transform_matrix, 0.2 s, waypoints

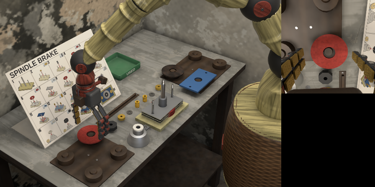R 672 106 65, -1 -1 -100, 91 -41 0, 112. Base. Camera 223 1225 1072, 19 -79 -58, -97 -22 -1
matrix: 0.412 0.911 -0.007 0.672 0.911 -0.412 -0.008 0.106 -0.010 -0.003 -1.000 0.065; gripper: 0.112
base: 0.000 0.000 0.000

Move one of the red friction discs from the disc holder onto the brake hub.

matrix: 0.405 0.914 -0.002 0.672 0.914 -0.405 0.004 0.105 0.003 -0.003 -1.000 0.064
base: 0.001 -0.001 0.000
